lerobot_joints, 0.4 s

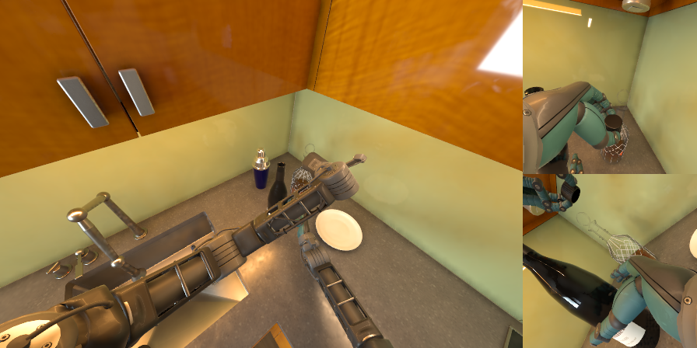R joints 52 -3 -84 44 -133 -21 -81, 618 232 123, -3 100 -1, 100 3 0, 96, tips 15 -12 123, 21 106 124, 4 107 125, -13 107 122. L joints 50 1 -29 80 -29 -95 104, 734 169 312, 67 -4 -74, -21 -97 -13, 27, tips 15 -26 124, 24 -69 125, 6 -67 125, -10 -43 55. Torso joints 488. Base. Camera 225 50 741, 57 44 -70, 61 -79 0
{"right_j1.pos": 52.2, "right_j2.pos": -3.1, "right_j3.pos": -83.8, "right_j4.pos": 43.8, "right_j5.pos": -132.7, "right_j6.pos": -21.1, "right_j7.pos": -81.3, "right_grip.pos": 100, "right_thumb_x.pos": 15.3, "right_thumb_y.pos": -12.2, "right_thumb_z.pos": 122.6, "right_index_x.pos": 20.9, "right_index_y.pos": 105.9, "right_index_z.pos": 124.1, "right_middle_x.pos": 3.7, "right_middle_y.pos": 106.5, "right_middle_z.pos": 125.0, "right_ring_x.pos": -12.9, "right_ring_y.pos": 106.6, "right_ring_z.pos": 122.0, "left_j1.pos": 50.5, "left_j2.pos": 1.2, "left_j3.pos": -28.6, "left_j4.pos": 80.2, "left_j5.pos": -28.8, "left_j6.pos": -94.8, "left_j7.pos": 103.6, "left_grip.pos": 28, "left_thumb_x.pos": 15.4, "left_thumb_y.pos": -26.1, "left_thumb_z.pos": 123.9, "left_index_x.pos": 23.8, "left_index_y.pos": -69.5, "left_index_z.pos": 125.0, "left_middle_x.pos": 5.5, "left_middle_y.pos": -67.0, "left_middle_z.pos": 124.8, "left_ring_x.pos": -10.0, "left_ring_y.pos": -43.2, "left_ring_z.pos": 55.3, "t1.pos": 488.0, "forward.pos": 0.0, "left.pos": 0.0, "turn_left.pos": 0.0}

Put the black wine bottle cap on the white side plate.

{"right_j1.pos": 47.7, "right_j2.pos": 15.9, "right_j3.pos": -80.5, "right_j4.pos": 66.5, "right_j5.pos": -131.7, "right_j6.pos": -18.1, "right_j7.pos": -85.6, "right_grip.pos": 100, "right_thumb_x.pos": 15.1, "right_thumb_y.pos": -13.1, "right_thumb_z.pos": 122.5, "right_index_x.pos": 20.9, "right_index_y.pos": 106.0, "right_index_z.pos": 123.8, "right_middle_x.pos": 3.7, "right_middle_y.pos": 106.4, "right_middle_z.pos": 125.8, "right_ring_x.pos": -12.8, "right_ring_y.pos": 105.7, "right_ring_z.pos": 122.1, "left_j1.pos": 49.3, "left_j2.pos": 9.1, "left_j3.pos": -38.9, "left_j4.pos": 78.7, "left_j5.pos": -12.2, "left_j6.pos": -79.2, "left_j7.pos": 104.7, "left_grip.pos": 12, "left_thumb_x.pos": 17.4, "left_thumb_y.pos": -46.0, "left_thumb_z.pos": 117.9, "left_index_x.pos": 22.4, "left_index_y.pos": -58.9, "left_index_z.pos": 122.4, "left_middle_x.pos": 5.8, "left_middle_y.pos": -58.7, "left_middle_z.pos": 122.0, "left_ring_x.pos": -10.0, "left_ring_y.pos": -43.2, "left_ring_z.pos": 55.3, "t1.pos": 487.9, "forward.pos": -0.2, "left.pos": 0.1, "turn_left.pos": 0.0}
